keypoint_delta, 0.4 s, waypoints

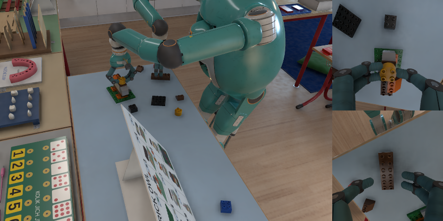R -14 767 1184, -1 100 0, -4 0 -100, 56, tips 0 -37 135, 12 36 136, -12 35 136. L -174 719 1024, 1 100 0, -87 0 -49, 23, tips 0 23 129, 12 -17 131, -12 -18 131. Base. Camera 804, 2 65 76, 100 -3 0

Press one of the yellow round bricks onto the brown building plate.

R500499501500501495502500504t500500500i500500500m500500500 L503516497511500509485500495t500483492i500515492m500516491 B500500501
